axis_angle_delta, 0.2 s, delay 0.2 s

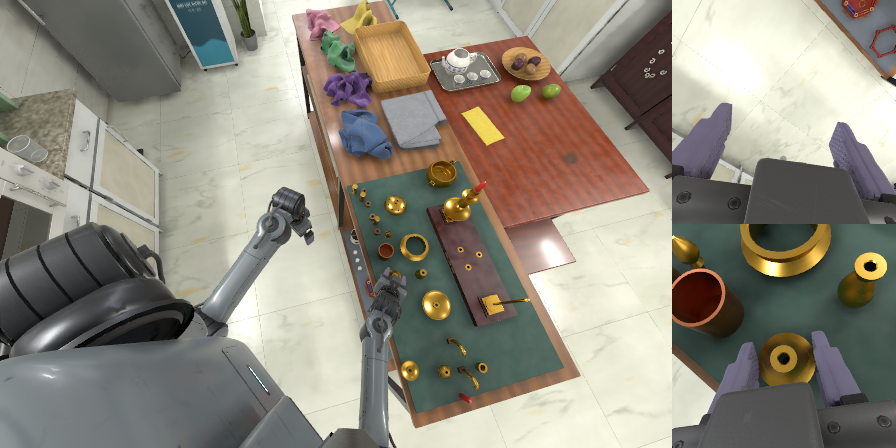R 465 10 44, 65 17 -74, 26 -97 0, 52. L 317 338 164, 0 0 -100, 0 -100 0, 94. Base. Camera 199 40 977, 25 26 -93, 72 -70 0

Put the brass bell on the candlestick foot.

right position: 3.2 -5.7 5.7; rotation: 0.00 0.02 -1.00 4.7; gripper: 4.2
left position: 0.0 0.0 0.0
base: 0.0 0.0 0.0
